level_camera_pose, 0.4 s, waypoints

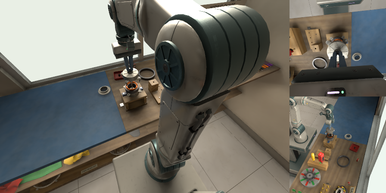R -73 319 448, 1 100 0, -91 1 -41, 7. Camera 576, 0 76 65, 100 0 0
R482580362501600500409501459007

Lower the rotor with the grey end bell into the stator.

R482583362501600500409501459000
